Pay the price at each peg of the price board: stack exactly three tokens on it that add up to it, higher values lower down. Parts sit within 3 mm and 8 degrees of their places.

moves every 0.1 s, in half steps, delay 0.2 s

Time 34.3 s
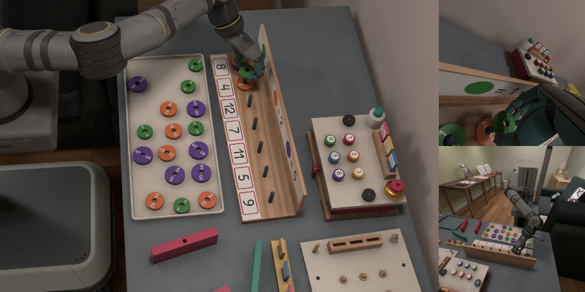C559 R533787471500600500576500435029t513519604i517561605m503560605e459723430

R497534503
R499538501
R500538500
R500536500t500507499i500494499
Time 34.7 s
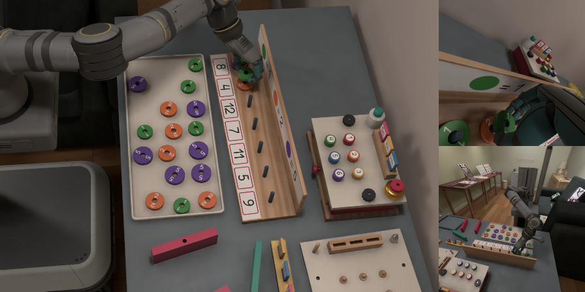C559 R532792471500600500576500435029t513519604i517561605m503560605e459725430

R499526499t500502500i500498500m500499500
R499518499t500499500i500501500m500501500
Rt500499500m500502500
Rt500498500i500502500m500502500
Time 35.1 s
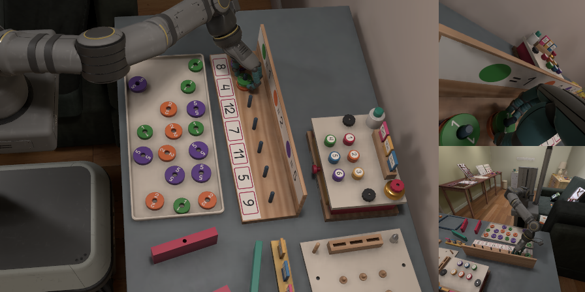C559 R532797471500600500576500435031t512518605i518562606m503561605e460728431

Rt500498500i500503500m500503500
Rt500495500i500505500m500505500
Ri500503500
Rm500503500
hold
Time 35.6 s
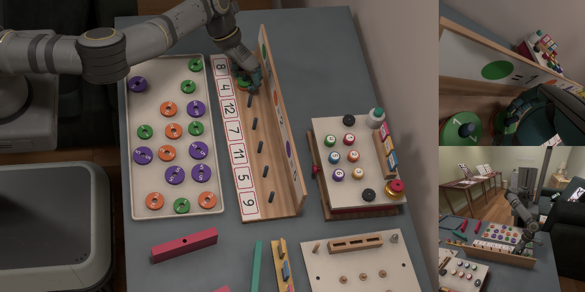C559 R532797471500600500576500435039t512514605i518566606m503565605e460728431

R500484500
R497460500500498500500
R487436507
R468424513500494500500
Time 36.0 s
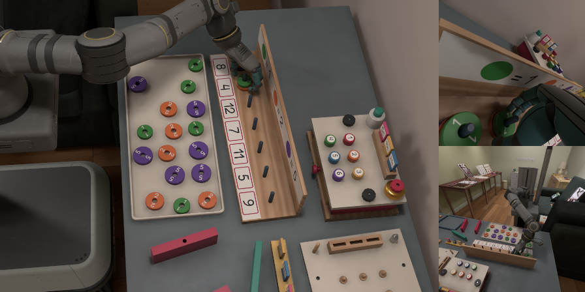C559 R532795471500600500576500435042t512512605i518567606m503567605e460727430

R445430526500492500500
R424446535500490500500
R407474547498490504500
R397502554492490512500
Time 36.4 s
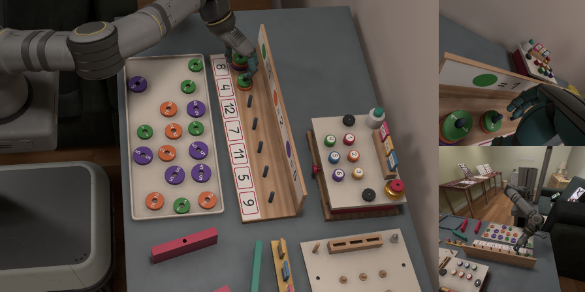C559 R525784475500600500578500438042t512512605i518567606m503567605e457720428

R394530556485488519500
R397552557482488522500
R407564550481490523500
R425564542481492523500
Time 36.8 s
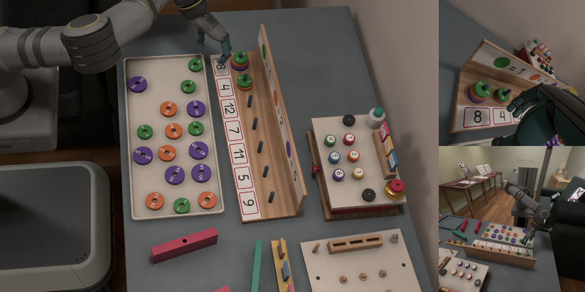C559 R509787483493600494582502443042t512512605i518567606m503567605e457718431

R448552529484496521500
R471530516
hold
hold
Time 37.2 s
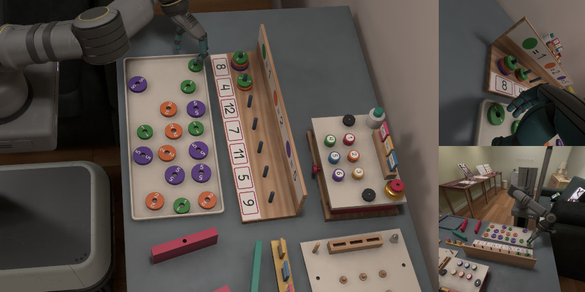C559 R498796489482597484583506445042t512512605i518567606m503567605e460722438

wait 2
R500510497
R502520496
R502526496
R500522497
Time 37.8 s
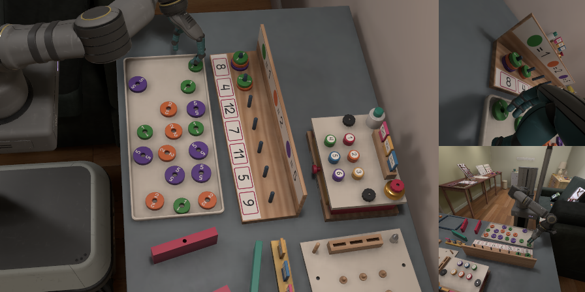C559 R498797489481597484583507445042t512512605i518567606m503567605e460723438

R492512497
R482506498
R472502496
R469500496
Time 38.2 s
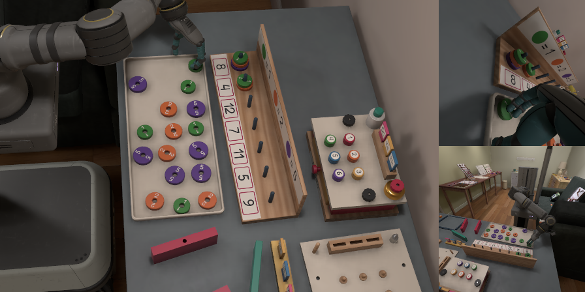C559 R497800489482597484583507445042t512512605i518567606m503567605e460724438

R478490493509500492500
R491482490516500482500m501500500
R515482481527500473500
R535488473528500469500
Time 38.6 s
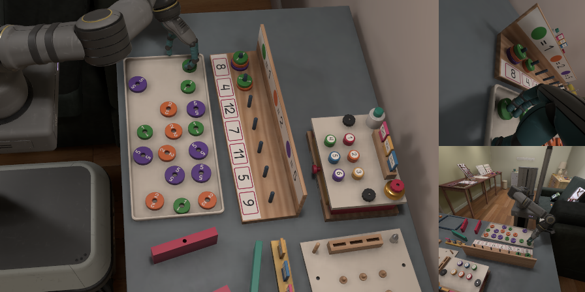C559 R493799488485598487584505446042t512512605i518567606m503567605e459722435

R535494476522500477500
hold
hold
hold
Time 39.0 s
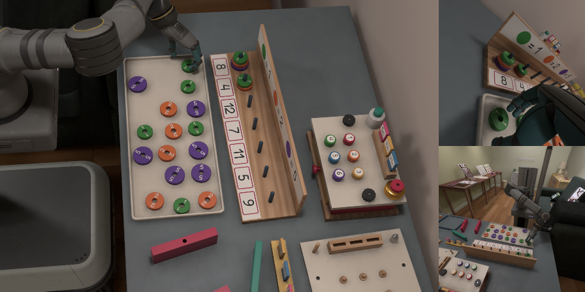C559 R498798485498600499584501446043t512512604i518567606m504567605e457720427

hold
R506506500500508500500
R508514500500514500500
R508522500500514500500
